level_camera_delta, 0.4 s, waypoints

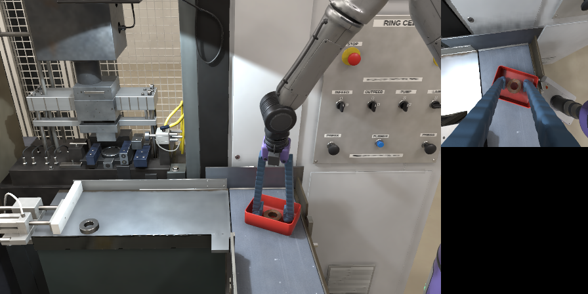R 175 802 1039, 6 97 23, 97 0 -25, 70. Camera 833, 0 47 88, 100 0 0

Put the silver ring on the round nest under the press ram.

R501491500500499500499
